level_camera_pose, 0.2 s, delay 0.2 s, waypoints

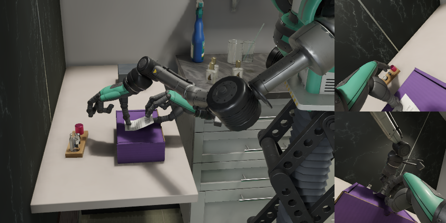R -40 565 1137, -85 51 -12, -51 -86 4, 9, tips 15 32 123, 23 56 125, 6 58 125, -11 43 56, -22 42 51. L -165 574 1144, -16 99 5, 96 16 -23, 96, tips 15 12 123, 23 -106 124, 6 -106 126, -10 -40 66, -21 -39 60. Base. Camera 660, 1 44 90, 100 -2 0
R490641534415551488449414504009t500500500i500500500m500500500r500500500l500500500 L459644536484599505596516477096t500500500i500500500m500500500r500500500l500500500 B500500500

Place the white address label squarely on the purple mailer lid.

Rt501501500m500499500r500499500 L459644536484599504596517477095t500499501l501500498 B499500500
